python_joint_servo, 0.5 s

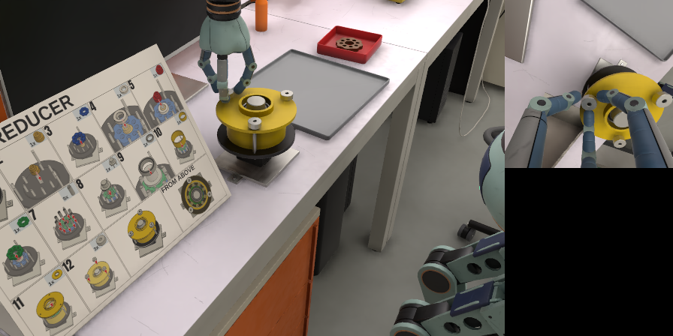R joints -18 37 85 -4 50 -157, 523 176 140, 0 0 -100, -100 5 0, 29, tips 0 -22 146, 20 11 147, -19 11 147. Torso joints 253. Base. Camera -3 918 657, 42 -67 -61, -85 -53 0
arm.servo_j([-0.317, 0.639, 1.479, -0.067, 0.878, -2.734])
arm.gripper.move(0.029)
arm.move_thumb(0.000, -0.022, 0.146)
arm.move_index(0.020, 0.011, 0.147)
arm.move_middle(-0.019, 0.011, 0.147)
torso.move(0.253)
base.move(0.000, 0.000, 0.000)

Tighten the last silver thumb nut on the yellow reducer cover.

arm.servo_j([-0.316, 0.638, 1.480, -0.067, 0.877, -2.713])
arm.gripper.move(0.019)
arm.move_thumb(0.000, -0.017, 0.146)
arm.move_index(0.015, 0.009, 0.147)
arm.move_middle(-0.015, 0.009, 0.147)
